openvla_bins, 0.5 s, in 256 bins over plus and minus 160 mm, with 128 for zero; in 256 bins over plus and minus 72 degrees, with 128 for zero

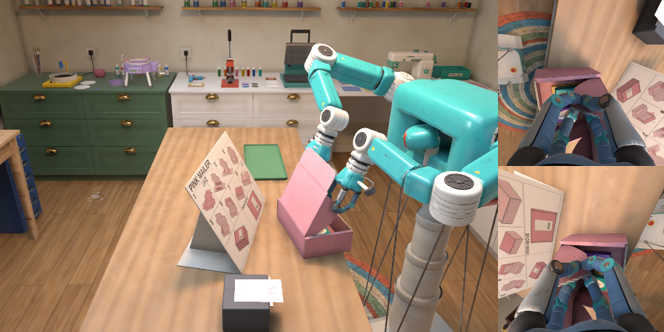R 191 35 1362, -38 87 32, 77 49 -42, 0, tips 0 -6 122, 10 0 121, 0 6 123, -8 0 122. L 249 123 1177, -38 87 30, -37 15 -92, 0, tips 0 6 121, 8 0 122, 0 -6 123, -8 0 122. Base. Camera 773, 1 -90 -43

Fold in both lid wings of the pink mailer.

149 159 150 118 105 169 0 128 128 128 128 128 129 127 128 128 128 128 128 149 161 149 113 112 170 0 128 128 128 128 127 129 128 128 128 128 128 128 128 128 128
